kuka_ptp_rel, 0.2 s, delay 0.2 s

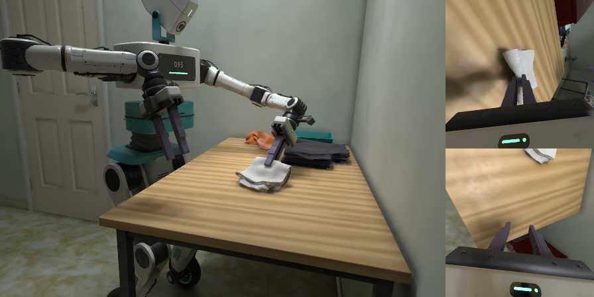R joints 94 76 -95 133 -111 75 -30, 434 -300 930, 42 0 -91, 91 0 42, 51. L joints 64 32 -72 72 107 -66 23, 538 48 840, -5 -68 -73, -6 -73 68, 12. Torso joints 343. Base. Camera 997 -857 1120, -58 79 -22, 80 59 2

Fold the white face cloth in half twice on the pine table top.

L: PTP_REL {A1 -1.62, A2 0.38, A3 1.12, A4 -1.59, A5 1.45, A6 -0.10, A7 -3.31}
L: GRIP(7.0)
